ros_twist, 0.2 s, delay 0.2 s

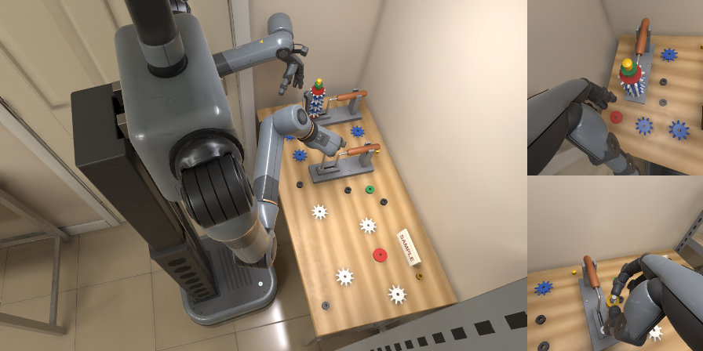R 439 52 203, 25 36 -90, 70 -71 -9, 5, tips 17 30 107, 25 59 109, 6 44 67, -13 42 60. L 399 294 217, -29 -40 -87, -70 -53 47, 96, tips 17 13 122, 29 -106 123, 6 -107 125, -18 -107 121. Base. Camera 72 -495 1129, 13 47 -87, 95 -30 -2

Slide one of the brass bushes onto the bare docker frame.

right_twist: {linear: {x: -0.002, y: -0.004, z: -0.219}, angular: {x: -0.02, y: 0.00, z: -0.01}}
right_gripper: {position: 0.000}
right_thumb: {thumb_x: 0.000, thumb_y: 0.000, thumb_z: 0.000}
right_index: {index_x: 0.000, index_y: 0.000, index_z: 0.000}
right_middle: {middle_x: 0.000, middle_y: 0.000, middle_z: 0.000}
right_ring: {ring_x: 0.000, ring_y: 0.000, ring_z: 0.000}
left_twist: {linear: {x: 0.000, y: 0.000, z: 0.000}, angular: {x: 0.00, y: 0.00, z: 0.00}}
left_gripper: {position: 0.096}
left_thumb: {thumb_x: 0.000, thumb_y: 0.000, thumb_z: 0.000}
left_index: {index_x: 0.000, index_y: 0.000, index_z: 0.000}
left_middle: {middle_x: 0.000, middle_y: 0.000, middle_z: 0.000}
left_ring: {ring_x: 0.000, ring_y: 0.000, ring_z: 0.000}
cmd_vel: {linear: {x: 0.000, y: 0.000}, angular: {z: 0.00}}
